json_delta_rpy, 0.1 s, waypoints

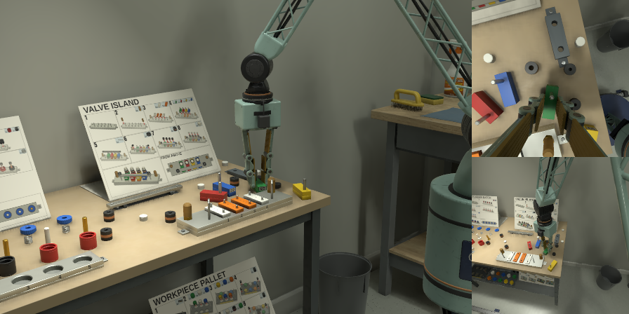R 57 -649 40, 0 0 -100, -52 85 0, 27. Base. Camera 1758 -305 621, -93 -23 -28, -23 97 -2

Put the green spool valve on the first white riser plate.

{"arm": {"position": {"x": 0.0, "y": 0.0, "z": 11.0}, "rotation": {"roll": -0.3, "pitch": 0.0, "yaw": 0.0}, "grip": 0.00}, "base": {"forward": -0.2, "left": 0.1, "turn_left": 0.0}}
